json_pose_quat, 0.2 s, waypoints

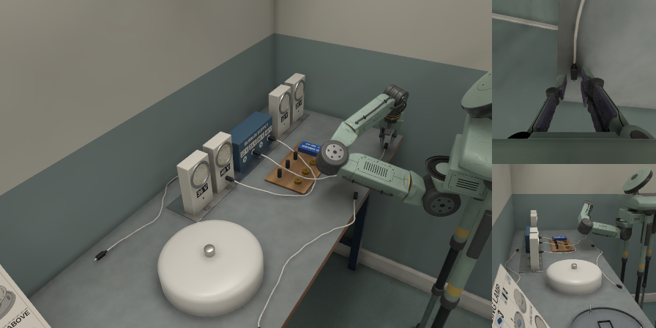R 453 -328 49, 2 -31 -95, 100 6 0, 25. Base. Camera 288 1146 976, 39 -70 -60, -88 -47 -4
{"arm": {"position": [0.453, -0.328, 0.049], "rotation": [0.116, 0.676, 0.720, -0.107], "gripper": 0.025}, "base": [0.000, 0.000, 0.000]}

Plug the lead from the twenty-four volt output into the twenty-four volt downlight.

{"arm": {"position": [0.453, -0.328, 0.024], "rotation": [0.116, 0.678, 0.718, -0.107]}}
